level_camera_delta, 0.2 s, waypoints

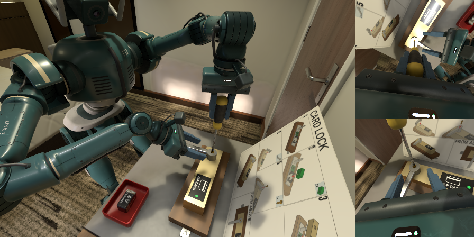R 71 407 392, 83 55 12, 14 1 -99, 58. L 116 275 396, 0 100 -1, -100 0 9, 29. Base. Camera 524, 1 59 80, 100 -1 0

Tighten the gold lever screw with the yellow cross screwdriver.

R500500500 L499505501500559500471 B500500500
